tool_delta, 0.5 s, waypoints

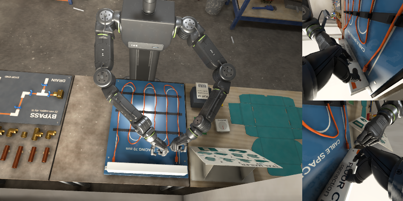R 130 1052 223, -3 71 -71, 100 0 -4, 14, tips 14 21 91, 14 58 92, 6 37 62, -8 33 55, -18 33 50. L 232 1065 248, -3 71 -70, 100 0 -4, 13, tips 14 -21 91, 15 -57 91, 5 -37 62, -8 -34 55, -18 -33 50. Base. Camera 1137, 8 89 46, 100 -9 0

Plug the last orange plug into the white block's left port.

R500500500500500500501t500500500i500500500m500500499r499500500l501500500 L527500547503499502499t499500500i500500500m500500500r500500500l500500500 B500500500
